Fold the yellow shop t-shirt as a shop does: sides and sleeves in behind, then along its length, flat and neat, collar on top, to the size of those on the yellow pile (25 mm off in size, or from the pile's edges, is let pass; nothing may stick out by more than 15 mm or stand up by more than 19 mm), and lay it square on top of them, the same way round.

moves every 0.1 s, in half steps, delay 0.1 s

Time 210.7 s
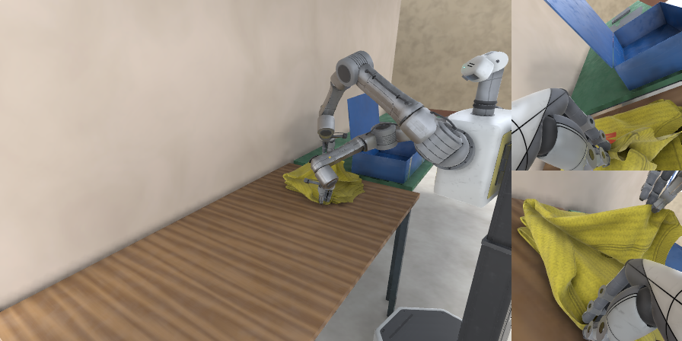C522 R577682610496598521536482592000t517539636i526554635m507554635r488555631e643603606 L591639643503599512472512405000t517458635i525445636m506447635r489448631e591526560

Rt505538481i494480490m499490494 Lt505461480
Rt505537481m500490495 Lt505461481
Rt505536482 Lt505461481
Rt505535482 Lt505461481
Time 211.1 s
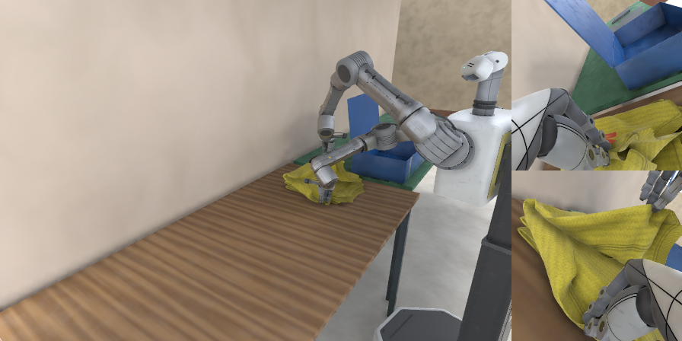C522 R577682610496598521536482592000t517543635i525554636m506554635r488552631e643603606 L591639643503599512472512405000t517458635i525445636m506447635r489448631e591526560

Rt505535482 Lt505461481
Rt505536482 Lt505461480
R502500500t505536482 Lt505461480
R502496498502498502500t505536482 Lt505461481
R504490499503498507500t505536482 Lt505461481
R507482497505496509500t504534483i495483491 Lt505461481
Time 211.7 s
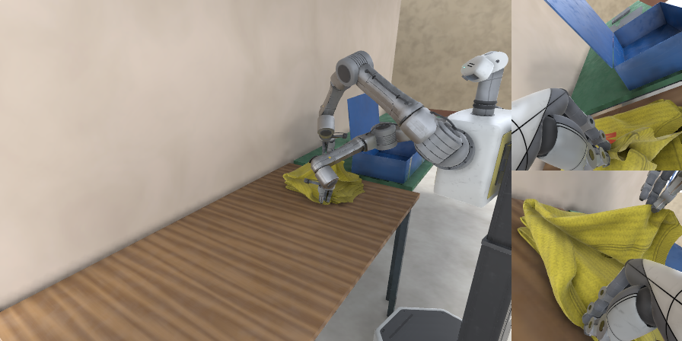C522 R577681610495598521535482592000t517543635i525551635m508554635r488552631e643602607 L591639643503599512472512405000t517458635i525445636m506447635r489448631e591526560

R507476497506496511500t503527488i496487494m498493496 Lt505461481
R507476497508496511500t502519493i497491497m498495498e506494515 Lt505461480
R509476497510496512500t502519493i499490496 Lt505461480
R509476497508494511500t502517493i500490496 Lt505461481
